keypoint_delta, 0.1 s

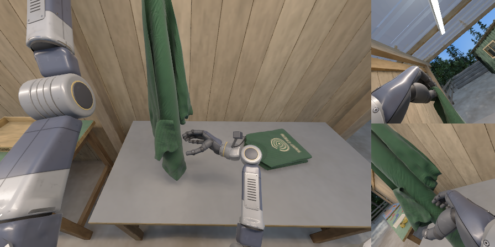R 7 440 362, -96 21 -15, -16 -1 99, 72, tips 15 3 124, 21 90 125, 4 90 125, -12 91 121, -27 90 109. L -73 -47 441, 88 47 -4, -47 88 2, 0, tips 14 -42 125, 21 -52 126, 3 -49 127, -12 -47 122, -28 -48 109. Base. Head 0 42. Camera 814, 0 67 74, 100 0 0

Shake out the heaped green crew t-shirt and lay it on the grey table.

R500500500499500504501500495t500500500i500500500m500500500r500500500l499503499 L500500500t506462479i498522489m502513493r500500500l500500500 B500500500
